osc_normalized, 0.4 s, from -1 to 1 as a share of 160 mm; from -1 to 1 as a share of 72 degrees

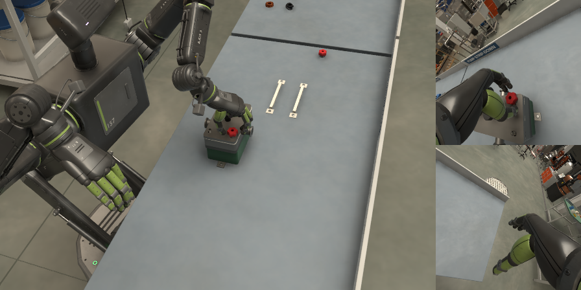R 378 -356 355, 0 0 -100, 100 0 0, 96, tips 15 -12 123, 21 106 124, 4 106 125, -13 107 122, -28 104 102. L 426 95 138, 1 2 -100, -83 -56 -2, 41, tips 15 -19 124, 24 -75 125, 6 -74 125, -10 -40 66, -22 -39 60. Base. Camera 915 -759 1092, -38 59 -72, 88 48 -7

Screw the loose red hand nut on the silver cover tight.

[0.003, 0.005, 0.000, 0.000, 0.000, 0.000, -1.00, 0.000, 0.000, 0.000, 0.000, 0.000, 0.000, 0.000, 0.000, 0.000, 0.000, 0.000, 0.000, 0.000, 0.000, 0.000, 0.006, -0.004, 0.005, -0.004, -0.008, 0.643, 0.15, 0.000, 0.000, 0.000, 0.000, 0.000, 0.000, 0.000, 0.000, 0.000, 0.000, 0.000, 0.000, 0.000, 0.000, 0.000, 0.000, 0.000, 0.000]
